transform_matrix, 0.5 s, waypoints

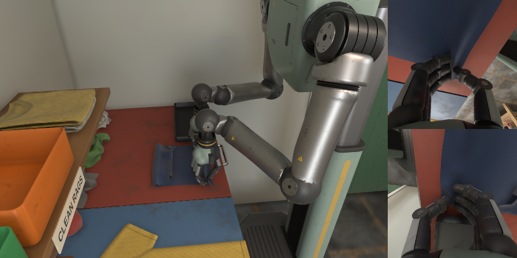R 358 -120 817, 1 0 -100, 97 22 1, 4, tips 0 -10 143, 23 11 145, 0 12 145, -23 11 145. L 361 76 817, 1 0 -100, -97 -23 -1, 4, tips 0 11 143, 23 -11 146, 0 -11 146, -23 -11 146. Base. Camera 444 830 1511, -5 -84 -54, -100 7 -3
right matrix: -0.223 0.975 0.009 0.358 0.975 0.223 0.001 -0.120 -0.001 0.009 -1.000 0.817; gripper: 0.004; thumb: 0.000 -0.010 0.143; index: 0.023 0.011 0.145; middle: 0.000 0.012 0.145; ring: -0.023 0.011 0.145
left matrix: 0.233 -0.972 0.011 0.361 -0.972 -0.233 0.002 0.076 0.000 -0.011 -1.000 0.817; gripper: 0.004; thumb: 0.000 0.011 0.143; index: 0.023 -0.011 0.146; middle: 0.000 -0.011 0.146; ring: -0.023 -0.011 0.146
base: 0.000 0.000 0.000

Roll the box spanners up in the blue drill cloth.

right matrix: -0.222 0.975 0.004 0.358 0.975 0.222 -0.001 -0.120 -0.002 0.004 -1.000 0.814; gripper: 0.000; thumb: 0.000 0.003 0.138; index: 0.023 0.004 0.143; middle: 0.000 0.005 0.143; ring: -0.023 0.004 0.143
left matrix: 0.234 -0.972 0.006 0.361 -0.972 -0.234 0.004 0.076 -0.003 -0.007 -1.000 0.814; gripper: 0.000; thumb: 0.000 -0.003 0.137; index: 0.023 -0.004 0.143; middle: 0.000 -0.005 0.143; ring: -0.023 -0.005 0.143
